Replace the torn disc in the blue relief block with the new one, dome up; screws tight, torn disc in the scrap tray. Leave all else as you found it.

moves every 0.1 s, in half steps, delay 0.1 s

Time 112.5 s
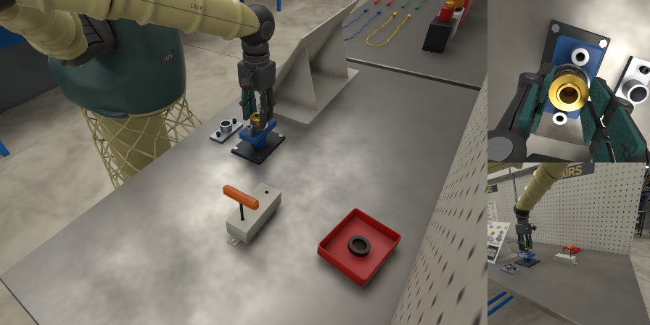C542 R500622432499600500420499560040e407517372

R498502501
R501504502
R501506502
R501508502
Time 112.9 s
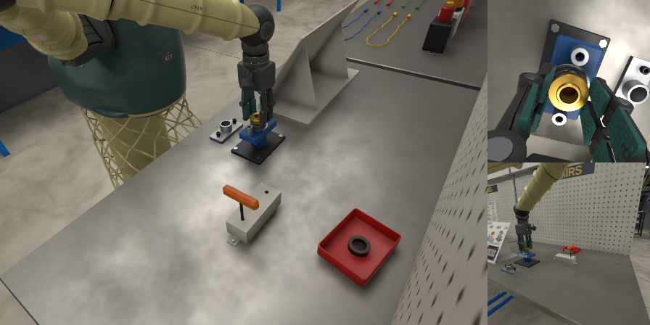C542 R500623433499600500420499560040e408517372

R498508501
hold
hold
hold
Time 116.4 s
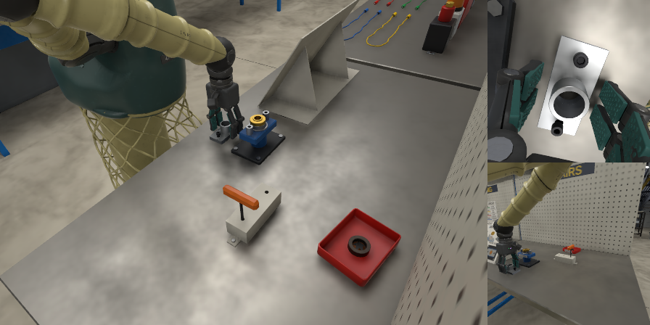C542 R476645451498600501420498560066e413521372

hold
R499498503499500498460
R501500502499502498460
R500500500500500500460
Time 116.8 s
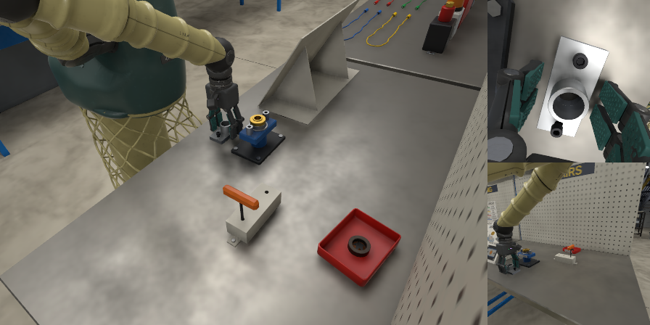C542 R476645451499600500420499560061e413521372

R500500500500500500460
R500500500500500500490
R500500500500500500490
R500500500500500500490
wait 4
R501486502
R501466502
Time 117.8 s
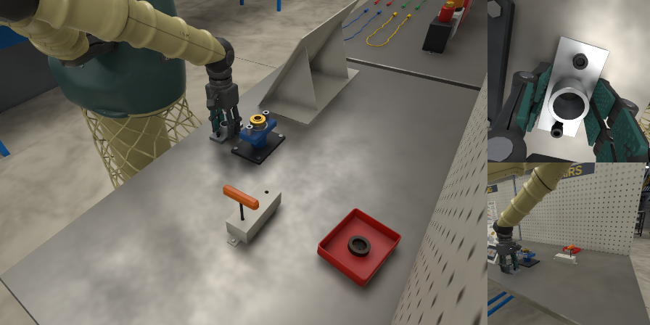C542 R476645450499600500420499560048e413521372

R507432496e461472502
R514402489e445468500
R529390479e447468503
R546398468e463474505
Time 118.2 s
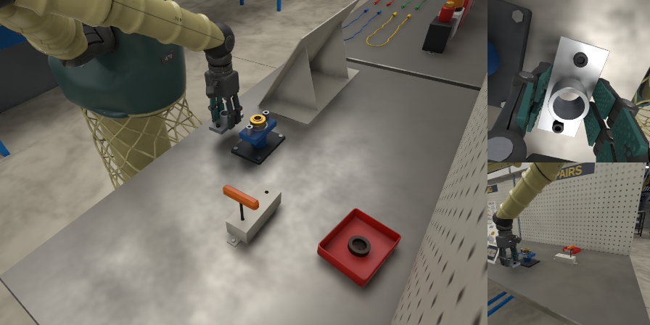C542 R478632449499600500420499560048e405516373

R571430452e489492502
R587462436e514508500
R582492439e525516498
R565504453e526516500
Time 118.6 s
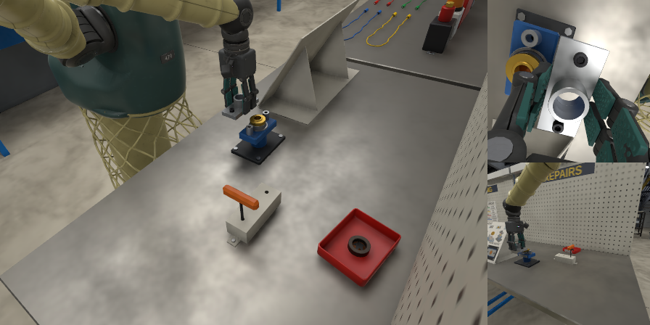C542 R492617439498600501420498560048e402514373

R536504474
hold
hold
hold
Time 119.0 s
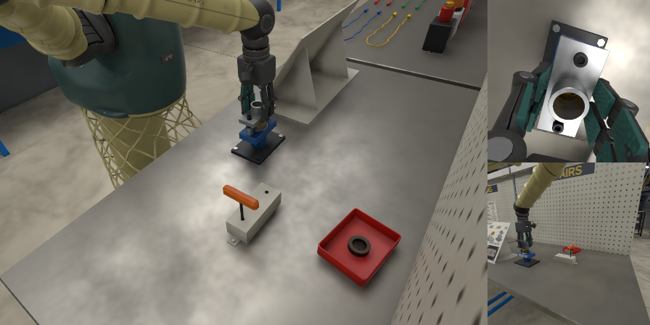C542 R500619432499600501420499560048e406516373

hold
R501500502
R501502502
R501506502
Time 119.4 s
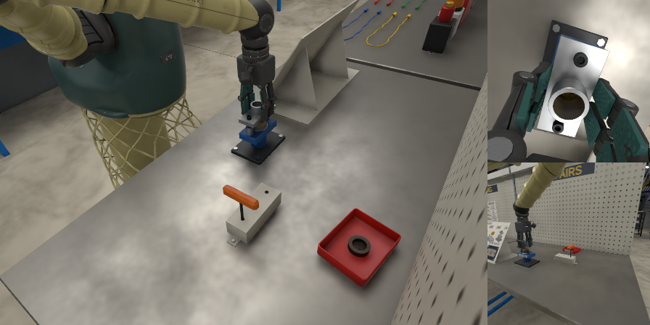C542 R500619433499600500420499560048e406516373

R501508502
R498508501
R498504501
R498502501
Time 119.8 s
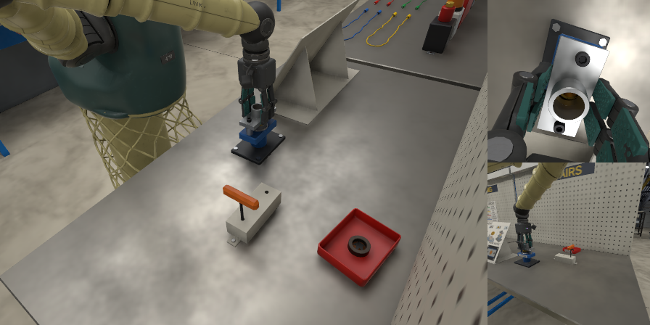C542 R501621433499600500420499560048e407517373

hold
R501498502
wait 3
R500500500500500500518
hold
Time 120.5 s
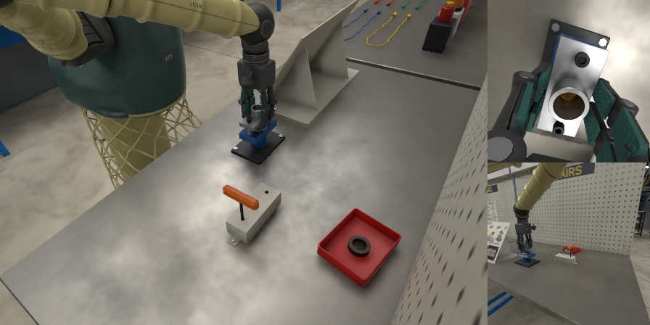C542 R500622433499600500420499560048e407517373

hold
hold
hold
R499482503
